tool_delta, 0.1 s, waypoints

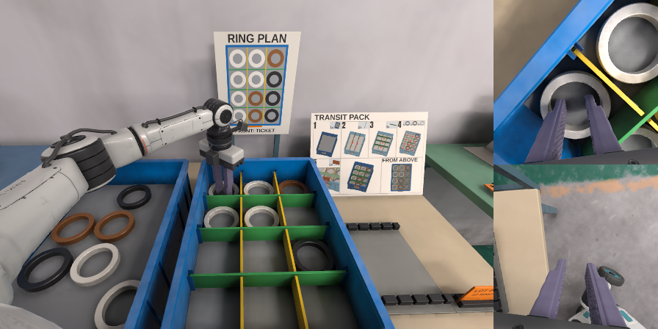R 520 337 -22, 0 100 0, -19 0 -98, 28. L -72 474 521, 0 100 0, 79 0 -61, 28. Base. Camera 1292, 0 58 81, 100 0 0

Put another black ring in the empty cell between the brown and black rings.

R500500500500500499499 L499499438500501501500 B500500501
